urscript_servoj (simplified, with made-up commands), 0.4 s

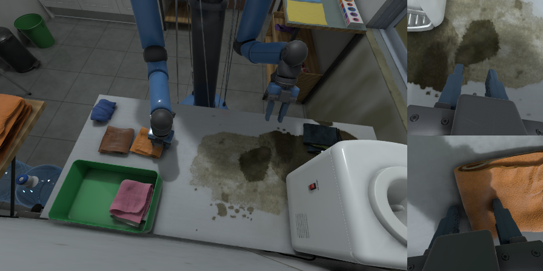R joints -19 12 85 -11 -100 21, 485 -121 770, -1 -19 -98, -6 -98 19, 53. L joints 29 -15 142 15 -98 -23, 390 320 951, 53 0 -85, 0 -100 0, 36. Torso joints 673. Base. Camera 806 102 1540, -45 -5 -89, -15 99 2
right: servoj([-0.3252, 0.2052, 1.4783, -0.1845, -1.7522, 0.3618])
right: rq_move(112)
left: servoj([0.4979, -0.2603, 2.4823, 0.2588, -1.7103, -0.3947])
left: rq_move(156)
set_torso([0.673])
set_base([0.000, 0.000, 0.0000])

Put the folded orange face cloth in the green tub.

right: servoj([-0.3509, 0.2203, 1.4351, -0.2817, -1.7665, 0.3742])
right: rq_move(174)
left: servoj([0.4904, -0.2587, 2.4825, 0.2539, -1.7111, -0.3893])
set_base([0.000, 0.000, 0.0006])
